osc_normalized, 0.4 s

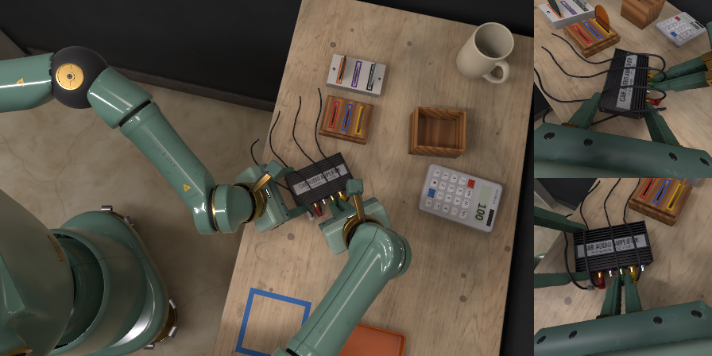R 670 -224 33, 11 50 -86, 99 -9 8, 8. L 618 -154 35, 71 -9 -70, -12 -99 1, 70. Camera 478 -286 946, 11 19 -97, 85 -52 -1

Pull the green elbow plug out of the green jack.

[-0.012, -0.026, -0.002, -0.017, -0.125, -0.002, 1.00, 0.003, 0.004, 0.000, 0.009, 0.003, 0.004, -0.08]
